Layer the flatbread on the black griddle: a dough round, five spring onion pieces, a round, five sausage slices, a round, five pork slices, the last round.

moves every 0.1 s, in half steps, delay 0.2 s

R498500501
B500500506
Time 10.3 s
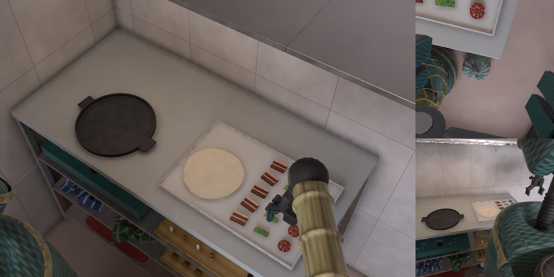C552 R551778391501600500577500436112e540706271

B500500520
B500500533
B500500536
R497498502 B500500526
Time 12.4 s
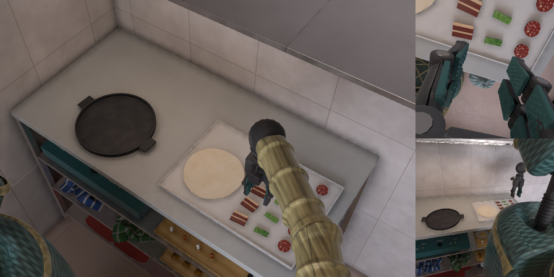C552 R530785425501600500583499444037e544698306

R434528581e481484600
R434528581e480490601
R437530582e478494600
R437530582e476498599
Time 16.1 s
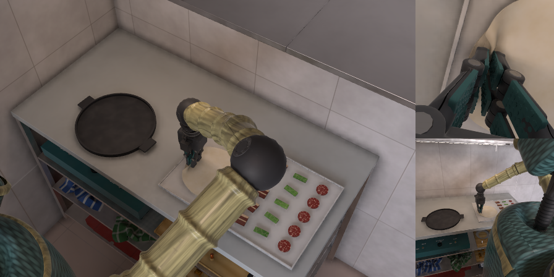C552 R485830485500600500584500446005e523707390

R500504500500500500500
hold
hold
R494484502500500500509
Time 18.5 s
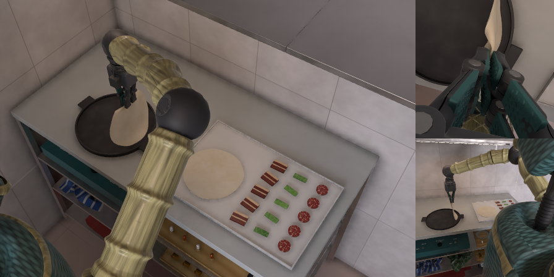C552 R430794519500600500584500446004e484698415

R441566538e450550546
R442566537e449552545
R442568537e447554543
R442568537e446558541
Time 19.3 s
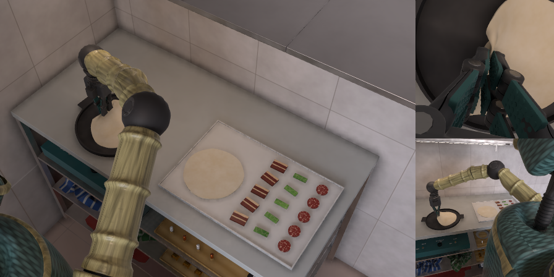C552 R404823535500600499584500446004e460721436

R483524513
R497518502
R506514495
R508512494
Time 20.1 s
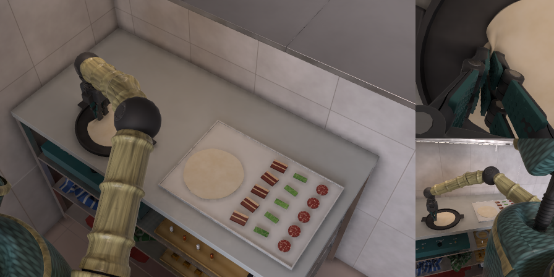C552 R399831538500600501584501446004e454730440

hold
R494506502499500498510
R488504507499500498522
R485504509
R486506508
R491506505
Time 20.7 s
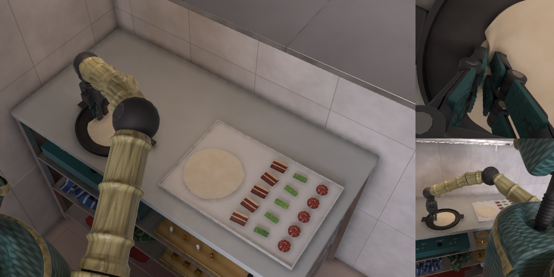C552 R398831539500600500584500446017e452730440

hold
hold
hold
R497484500498496501500
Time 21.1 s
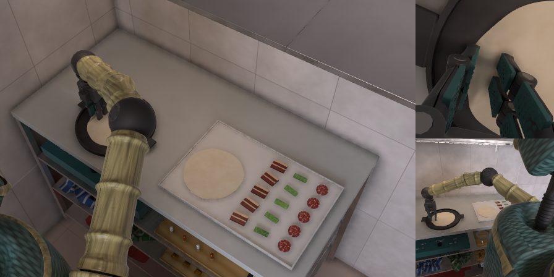C552 R397831540501600500584500445025e450731441

R502464496498492501500e514482492
R529450475500484500500e545458480
R558450451500478500508e577440466
R576466434501476502500e594440458
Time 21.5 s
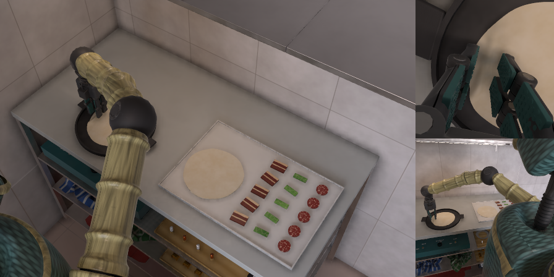C552 R397826539500600500586500449026e451729440

R582486429500474500500e596450454
R585496427497474500500e595462453
R585498427498474501500e593468451
R586500424498474501500e591472448
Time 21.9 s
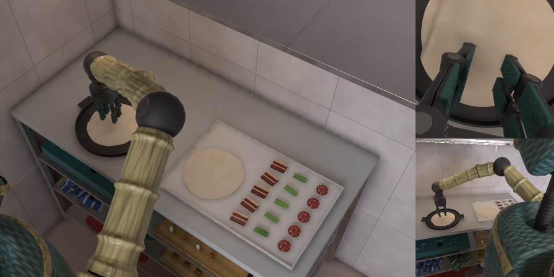C552 R413820525501600501594500466034e469717431

R586500424497474500500e587476446
R584500425497474500500e585480443
R584500428498474501500e582484439
R584500425498474501500e581488438
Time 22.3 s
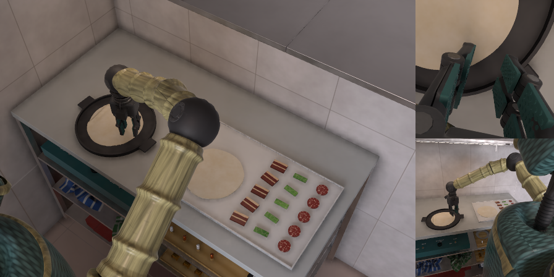C552 R432820509500600501599500485034e489710420

R584500425497476500500e578490435
R584500428499476498500e576492432
R584500428499474498500e574496428
R584500425497474500500e571496425
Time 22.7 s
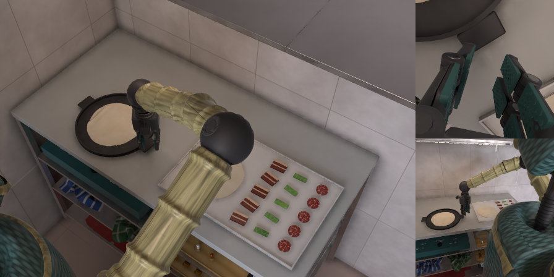C552 R450820493500600501600500504034e507706406

R582500427498474501500e569500422
R582500427498476501500e566502419
R584500428499476498500e562506417
R584500428499474498500e560508414
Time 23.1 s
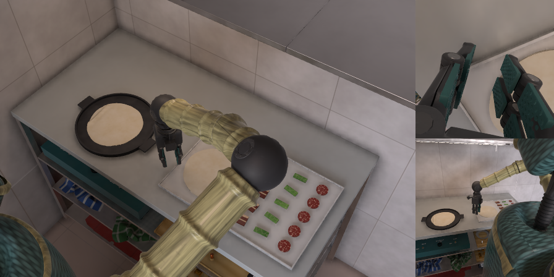C552 R468820477500600501597500524034e523706389

R582500427497474500500e557510411
R582500427498474501500e552510407
R582500429500474500500e548512405
R582500429499476498500e545518405
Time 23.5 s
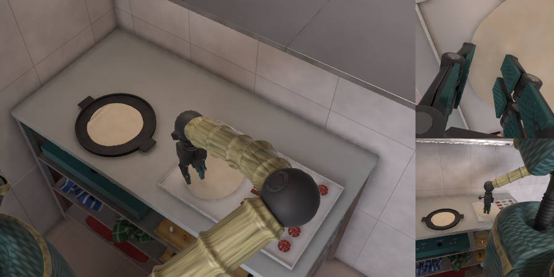C552 R487820461500600500591500542034e536707369

R581500428499476498500e541520403
R582500429499474498500e538520398
R584500428499474498500e532522400
R582498429497476500500e528524398
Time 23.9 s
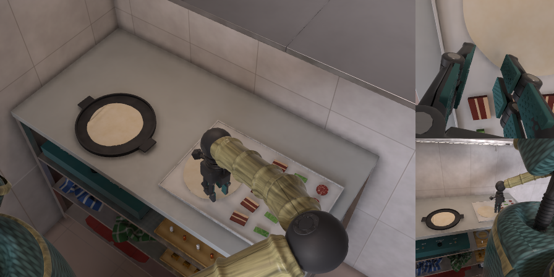C552 R505820445500600501581500559034e547711347

R582500429498476501500e523528399
R580502431500474500500e519530400
R577506433499474498500e515532408
R563514444499476498500e510530427
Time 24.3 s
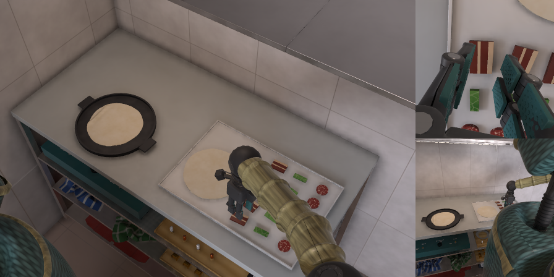C552 R523820430499600501568500573034e553717324

R548522458499476498500e507528450
R527526476499480498500e506524475
R510524493499486498500e505514496
R501514502e502502506
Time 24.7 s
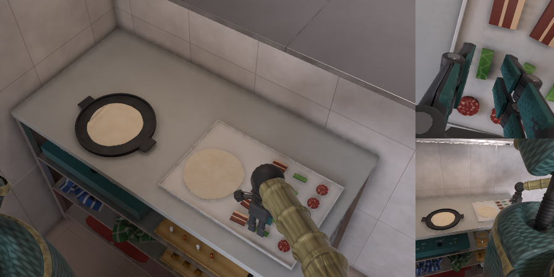C552 R536824418500600500553500585034e555724307

hold
R498498501500500500500
R499500498
R500502500
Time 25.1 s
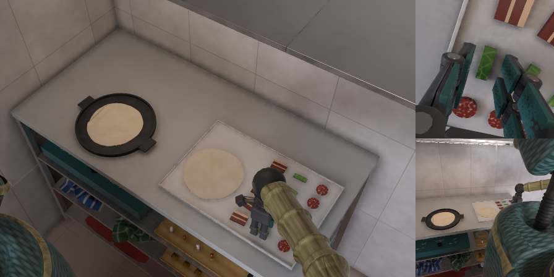C552 R536827418500600500549500587034e556726307

R498510504500498500500
R495518506
R495522504500498500500
R498520501500498500488
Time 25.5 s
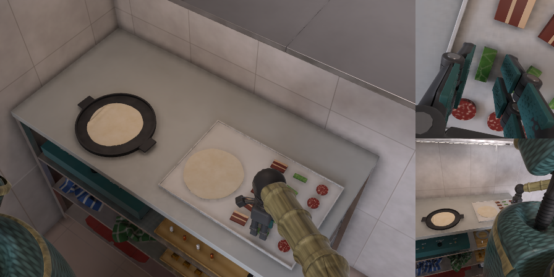C552 R536828418500600500549500587034e556726308

R500514500
R498510501
hold
R498508497500500500490
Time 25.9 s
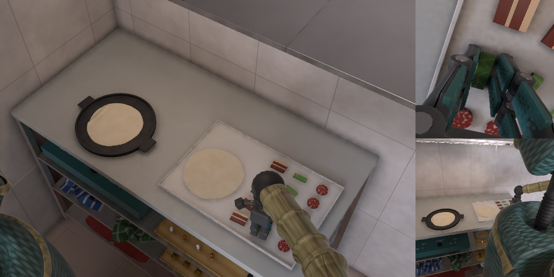C552 R536832419500600500548500588022e556727310

hold
R499508498498500501497
hold
R497508500500500500497
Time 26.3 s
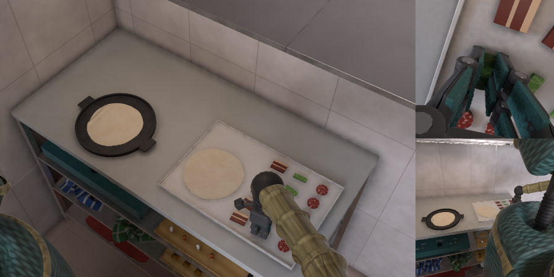C552 R536832419501600501548499588013e556726310

hold
hold
R499508498498500501500
R499506498
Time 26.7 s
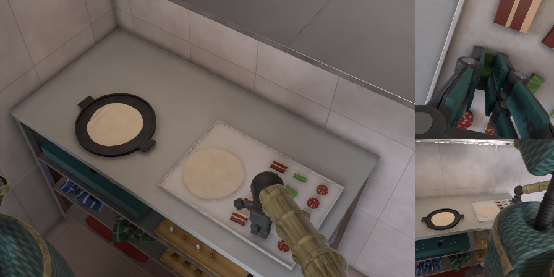C552 R536832419501600501548499588013e556726310

R499490498
R497470502e497494492
R476450521e494480512
R453444544500502500500e490466543
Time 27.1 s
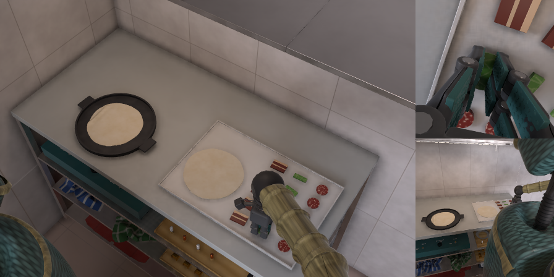C552 R536830419500600500548500588013e556726310

R436458562e488460573
R427480569e485466589
R422494573e483472599
R422500573500502500500e480478601
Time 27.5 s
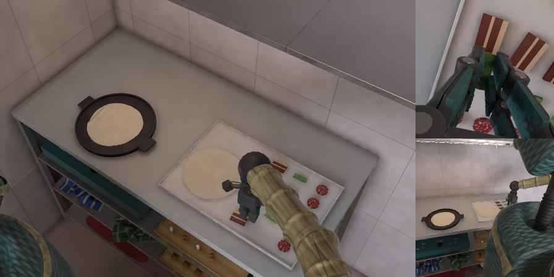C552 R525821429500600500548500588013e554720318

R422498575e477480598
R423498574e473484599
R423500574e470488596
R422500573501502502500e466490594
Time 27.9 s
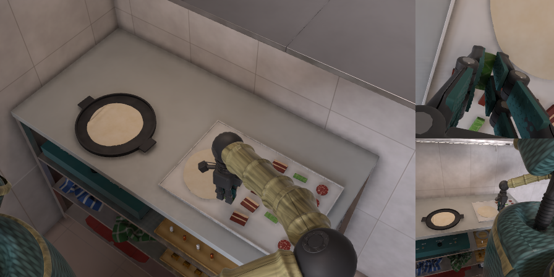C552 R508820445501600499549500587013e550714340

R422500573e462492592
R423500574e459498592
R423500574e455498590
R423498574502502499500e453498587
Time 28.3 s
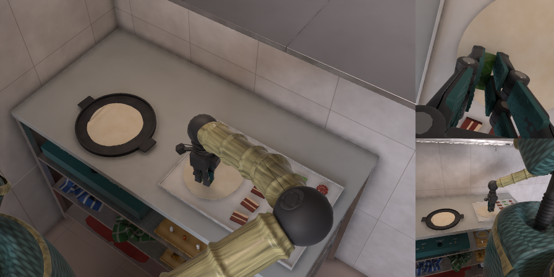C552 R491820461500600499550501587013e542712361

R422500573e449500585
R422500573e447504581
R423500574e447508579
R423500574501502502500e443508577
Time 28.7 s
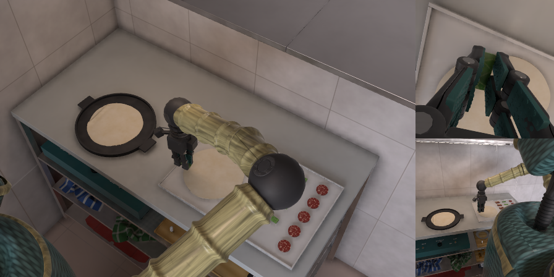C552 R474820477501600499551500586013e531711381

R422500573e440510573
R422500573e439514572
R423500574e435516570
R423500574502502499500e433518567
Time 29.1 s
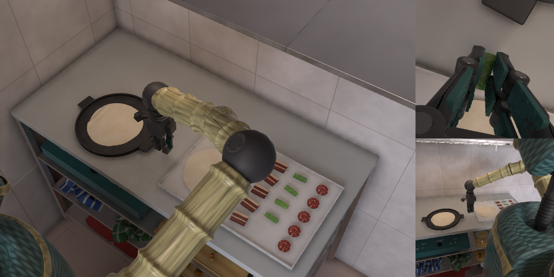C552 R457820493500600499551501586013e519713399

R422500573e430520564
R423498574e429522562
R423500574503502500500e425524560
R423500574e423526557
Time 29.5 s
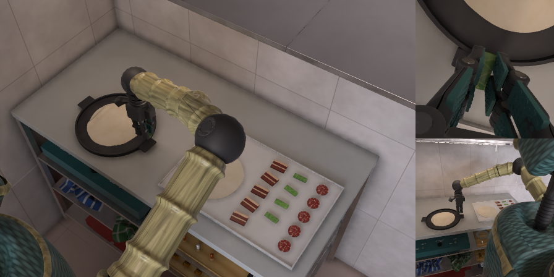C552 R440820510500600499552501585013e504718414

R423500574e419530555
R423502574e415534553
R425510570e412538550
R431516568503502500500e414542546
